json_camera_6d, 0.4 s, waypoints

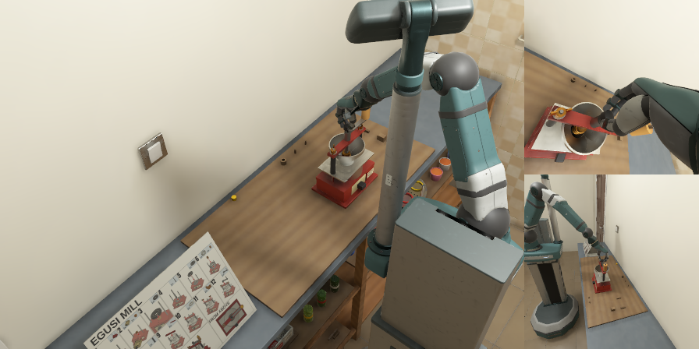R 274 -158 1664, 12 69 71, -44 -60 66, 14, tips 14 32 124, 24 60 125, 5 62 126. Base. Camera 1378, -8 -70 -71
{"arm": {"position": [0.274, -0.158, 1.664], "rotation": [-0.889, 0.392, -0.238, -0.444, -0.603, 0.663], "gripper": 0.014, "thumb": [0.014, 0.032, 0.124], "index": [0.024, 0.060, 0.125], "middle": [0.005, 0.062, 0.126]}, "base": [0.000, 0.000, 0.000]}

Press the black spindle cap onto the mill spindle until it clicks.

{"arm": {"position": [0.276, -0.151, 1.671], "rotation": [-0.889, 0.392, -0.236, -0.442, -0.603, 0.663], "gripper": 0.000, "thumb": [0.016, 0.054, 0.116], "index": [0.022, 0.049, 0.121], "middle": [0.006, 0.049, 0.120]}, "base": [0.000, 0.000, 0.000]}
